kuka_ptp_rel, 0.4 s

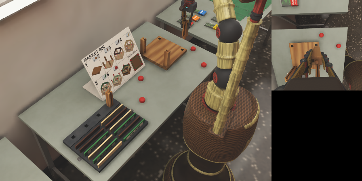R joints 50 24 24 78 0 55 49, 451 -494 1062, -1 0 -100, -99 16 1, 29. Torso joints 290. Base. Camera -118 1140 2306, 34 -57 -75, -86 -50 0

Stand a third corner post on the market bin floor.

PTP_REL {A1 0.09, A2 3.36, A3 2.50, A4 -0.22, A5 -0.01, A6 -5.65, A7 -0.06}
GRIP(18.2)
